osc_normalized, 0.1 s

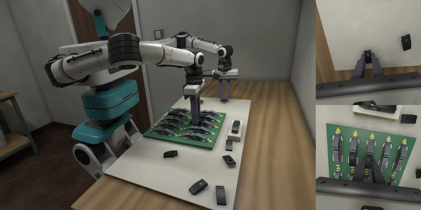R 466 13 49, 0 -1 -100, -3 -100 1, 21. L 542 331 26, 1 0 -100, -100 -3 -1, 20. Base. Camera 667 -684 426, -44 82 -37, 89 43 -12

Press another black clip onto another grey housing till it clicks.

[0.000, 0.000, -0.031, 0.000, 0.000, 0.000, 1.00, 0.000, 0.000, 0.019, 0.000, 0.000, 0.000, 0.99, 0.000, 0.000, 0.000]
